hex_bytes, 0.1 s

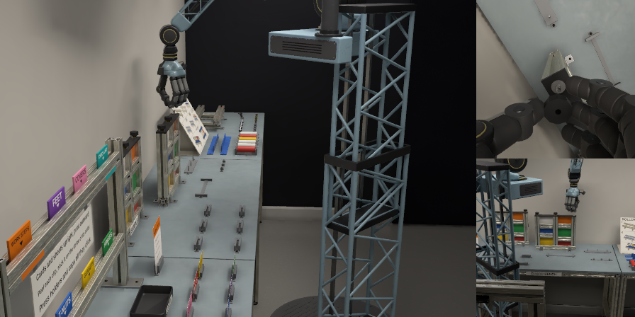R -278 488 2490, 1 100 1, 82 0 -57, 26, tips 0 -23 175, 30 19 177, 0 26 179, -30 19 177. Base. Camera 1621, 0 28 96, 100 -1 0

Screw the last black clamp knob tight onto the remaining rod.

8297FF8247C37F680AED4800800800800800800800800800800800800800800800
